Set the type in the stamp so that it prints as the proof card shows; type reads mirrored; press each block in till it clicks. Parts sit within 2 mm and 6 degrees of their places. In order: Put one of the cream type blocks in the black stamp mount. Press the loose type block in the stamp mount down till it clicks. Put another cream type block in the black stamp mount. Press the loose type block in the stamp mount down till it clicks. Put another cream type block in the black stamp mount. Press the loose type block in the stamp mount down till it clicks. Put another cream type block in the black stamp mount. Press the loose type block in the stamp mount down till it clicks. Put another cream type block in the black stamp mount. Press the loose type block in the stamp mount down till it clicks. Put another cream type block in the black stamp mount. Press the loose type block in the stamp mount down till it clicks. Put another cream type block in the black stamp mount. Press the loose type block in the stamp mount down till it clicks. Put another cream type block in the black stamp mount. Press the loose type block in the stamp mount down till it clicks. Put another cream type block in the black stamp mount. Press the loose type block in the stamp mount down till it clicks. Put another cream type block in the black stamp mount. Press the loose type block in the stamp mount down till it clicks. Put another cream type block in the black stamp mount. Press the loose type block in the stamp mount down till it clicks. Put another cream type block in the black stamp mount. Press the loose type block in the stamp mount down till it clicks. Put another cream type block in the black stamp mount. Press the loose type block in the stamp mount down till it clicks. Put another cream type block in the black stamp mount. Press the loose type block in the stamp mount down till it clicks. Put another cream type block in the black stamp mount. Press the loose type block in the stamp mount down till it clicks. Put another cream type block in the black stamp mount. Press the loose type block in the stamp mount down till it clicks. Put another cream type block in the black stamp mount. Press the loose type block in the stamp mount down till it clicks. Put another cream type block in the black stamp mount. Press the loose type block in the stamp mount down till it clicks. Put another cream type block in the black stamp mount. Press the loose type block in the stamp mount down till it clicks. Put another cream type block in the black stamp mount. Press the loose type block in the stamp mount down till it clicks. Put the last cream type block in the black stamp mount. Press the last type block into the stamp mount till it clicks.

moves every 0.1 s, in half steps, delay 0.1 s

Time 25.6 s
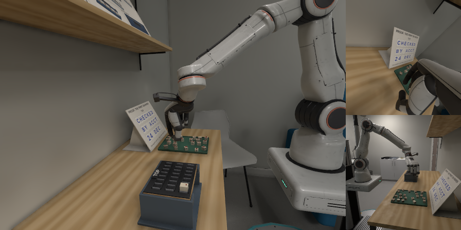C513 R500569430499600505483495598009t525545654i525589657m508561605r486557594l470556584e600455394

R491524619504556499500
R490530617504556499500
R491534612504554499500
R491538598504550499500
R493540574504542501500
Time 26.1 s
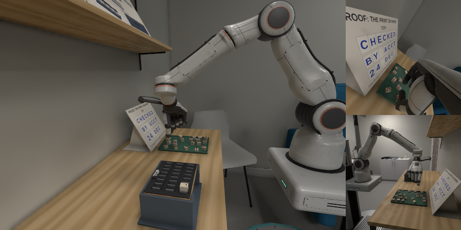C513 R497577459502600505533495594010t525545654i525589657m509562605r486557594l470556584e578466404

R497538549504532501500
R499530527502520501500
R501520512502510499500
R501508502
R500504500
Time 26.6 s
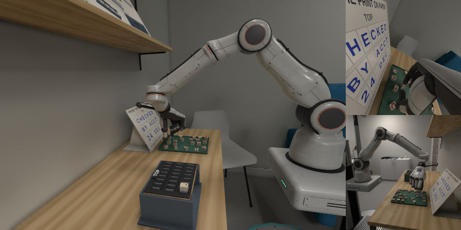C513 R496584467504600506549493587010t525545654i525589657m509562605r486557594l470556584e570473408

hold
R502500499
hold
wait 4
R503498497
hold
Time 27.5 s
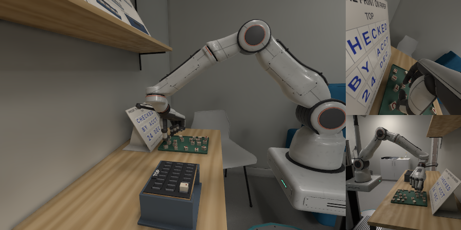C513 R496584466504600506548493587010t525545654i525589657m509562605r486557594l470556584e570473408

hold
hold
R498506507501502502500
R495514512
R495520512498504501500
R496520509
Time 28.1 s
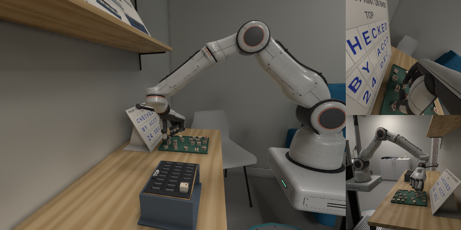C513 R495587468503600506549493587010t525545654i525589657m509562605r486557594l470556584e568476409

R500516506
R501514502
R502510499
R502506499
hold
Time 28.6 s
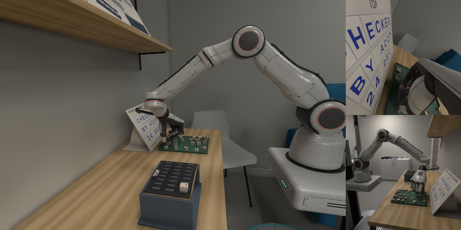C513 R495591469503600505550494586010t525545654i525589657m509562605r486557594l470556584e566477410

hold
Rt500502500i500497500
Rt500505500i500495500
Ri500495500
Ri501495500
Rt500502501i501495500
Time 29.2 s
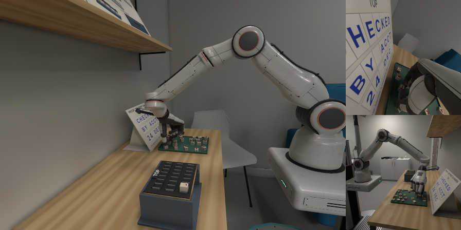C513 R495591469503600505550494586003t525549654i525585657m509562605r486557594l470556584e567477410

Rt500500499i500498498m500500499r500500499
Rt500503498i500496497m500500496r500500496l500500497
Rt501506496i501494496m500500495l501500496
Rm500500495r500500496
Rt501507497i501494498m500500496r500500496l501501496
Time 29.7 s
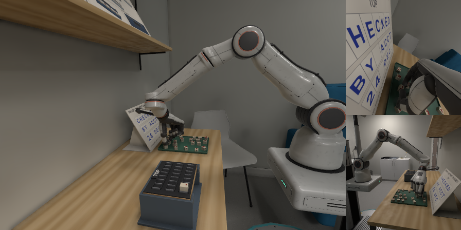C513 R495591469503600505550494586003t524548654i526584656m509562601r486557590l470556581e567477410

Rt500504499i500496499m500500496r500500496
Ri500497499m500500496r499501496l500501497
Rm500500496r499501496l500501497
Rm500501496
R502492499r500502498
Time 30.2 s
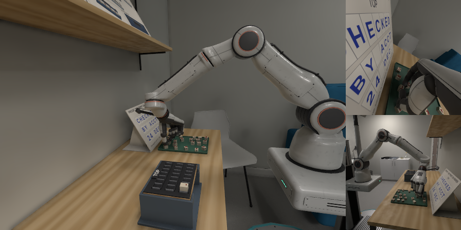C513 R495591469503600505550494586003t524548654i525584657m509562594r486558584l470558576e567477410

R501482498
R501462489500502500500
R502446477500506500500
R502434448502512499500t501504498
R503430418500520500500i501496498m500500499r499501499l500501499
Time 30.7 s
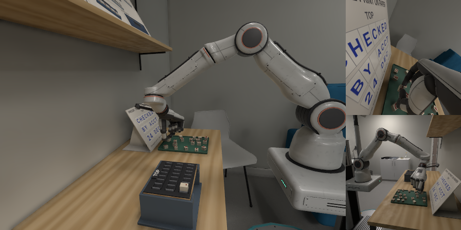C513 R495582465503600506553494584004t524548655i525584657m509563592r486559583l470558575e570473407

R503436396499530498500t501505498i501495498m500501498r499501498l500501498
R502450385499536498500t501506497r500501497
R503462379499538498500t501507497i501494497r500501498
R504468377497538497500t501508497i501493497m500500499l500500499
R504474375497540497500
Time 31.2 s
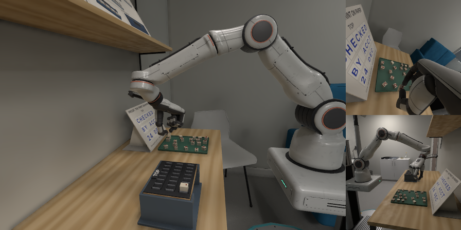C513 R495567435504600506576493565004t525549654i525584657m509564590r486561580l469559573e568474397

R504480375498540499500i501492497
R504484375496540499500
R504486375496540499500
R503490373496540499500
R504492375496538499500
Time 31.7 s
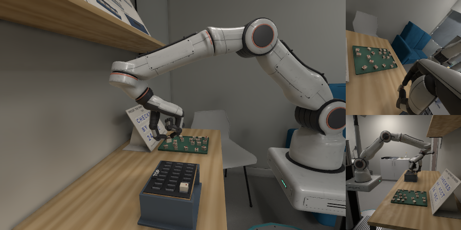C513 R496562401505600504594494532004t525549655i525583657m509564589r486561580l469559572e563479388

R505494374496538499500
R505496372496540499500
R503498373496540501500
R502502377496538501500
R504504391496536501500
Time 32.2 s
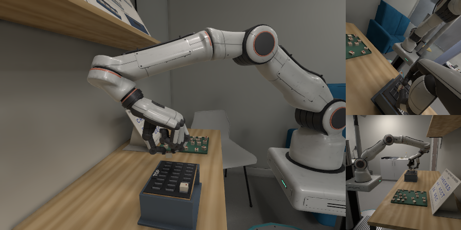C513 R496561366506600502600494497004t525549655i525583657m509564589r486561580l469559572e559486379

R503506412496532501500
R502504437494522502500
R501506458494514502500
R502506477496508501500
R501504489
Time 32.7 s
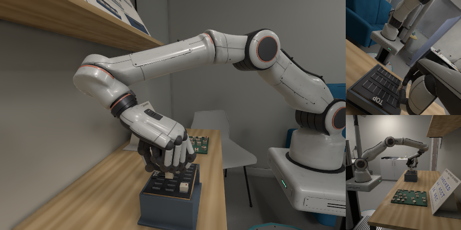C513 R496563347507600500597493475004t525549655i525583657m509564589r486561580l469559572e558488375

Rt501507497i501494497r500501499
Rt501505498i501496498
Rt501504498m500500501r500500501l501500501
Rm500499502
Rr500499502l501499502
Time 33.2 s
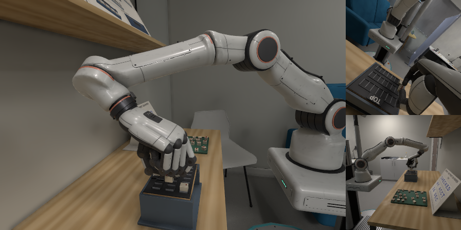C513 R496564346507600499597493475004t525548655i526583657m509564590r486561580l469559573e558488375

Rm500500502
hold
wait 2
R504500499506498498500
R505504497514496496500
R505508495514496496500
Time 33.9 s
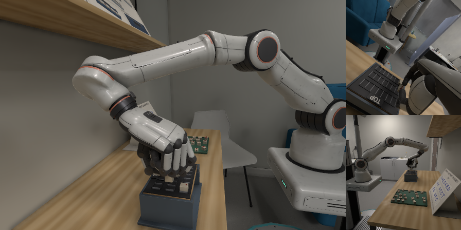C513 R496564346507600502597493476004t525549655i526583657m509564592r486560582l469558574e557490374

R506510498510498497500
R504512501
R502514501502500499500
R502512501
R502508501
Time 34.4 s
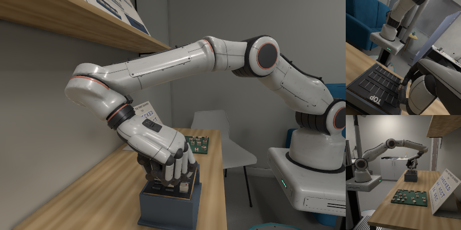C513 R497568346509599508597493477004t525549655i526583657m509564592r486560582l469558574e556493372

R502502501
hold
hold
hold
hold
hold
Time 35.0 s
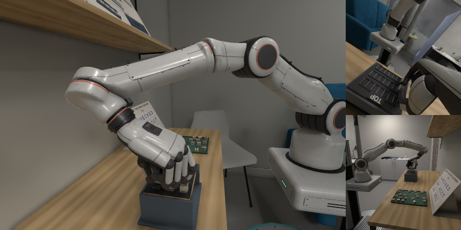C513 R497569346509599508597493477004t525548655i526583657m509564592r486560582l469558574e556493372

hold
R503498503
R503500503
R502504501
R502506501
R502506501
R503506503t500506498m500500499
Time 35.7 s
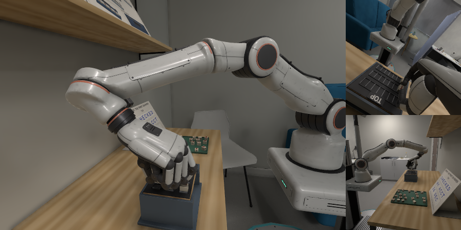C513 R497569346509599508597493477004t525548655i526583657m509564592r486560582l469558574e555493372

R503506503t501507497i501496498m500500498r499501499l500501499
Ri501495498m500500498r499501498
Rt501508497i501494498m500500498l500501498
Rt501509496
Rr500500499
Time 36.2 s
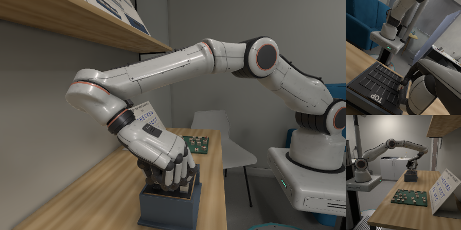C513 R497570346509599508597493476004t525548655i526583657m509564589r485561580l468559572e555493372

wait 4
R503500503t500507497i500495498
R503498503t500503499i500498499
R502496501t500499500i501500500
R503494503498500501500i500501500
R504488507489500505500t500498500i500502500
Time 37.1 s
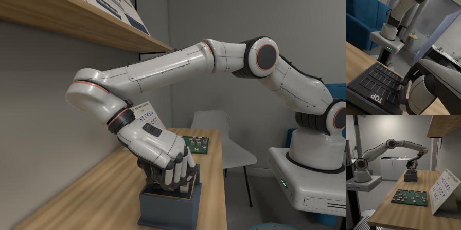C513 R497569346509599508597493477005t525547655i526583657m509564589r485561580l468559572e556493372

R503484510481502507500t500504500i500497500m500498516r500496514l502496512
R504486507485502504500t499506500i500495500
R503494503494500502500i500495500l501498509
Rt500504500i501495500
Rt500503500i501495500
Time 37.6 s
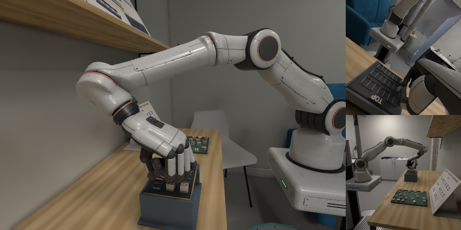C513 R497567347506600498597494477000t524553655i526579657m509561605r486557593l470555584e558488375

R502500501t500503500i500495500
R502502501t500504500
R502504501t500504500
R502506501t500500499i500498499
R502512501t501502498i501496498m500500498r500500498l501501498
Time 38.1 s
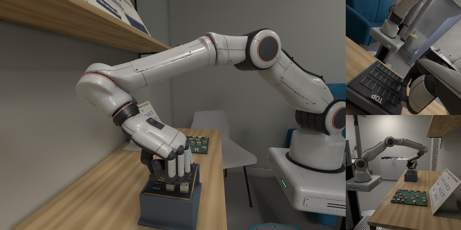C513 R497568347506600498597494477000t524556655i526575657m509561605r486557593l470555584e558488375

R502516501m500500496r500501496l501501497
R501522502t500502499m500500496r500500496l501500496
R501524502t500504499i500496499m500500496r500501496l500500497
R501524502t501507498i501493498m500500495r500501496l500501497
Rr500501496l501501497
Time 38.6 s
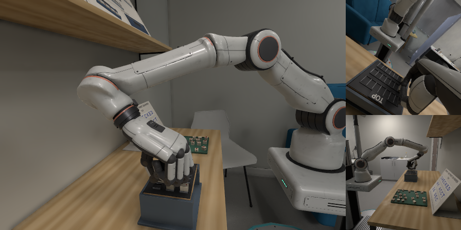C513 R497570347505600499597494476000t525557653i527573654m509562599r486558587l470556579e558488375

Rm500500496r500501496l501501497
Rm500500496r500501496l500501497
R501520504
R501508504m500501496r500501496l500501497
R501496504
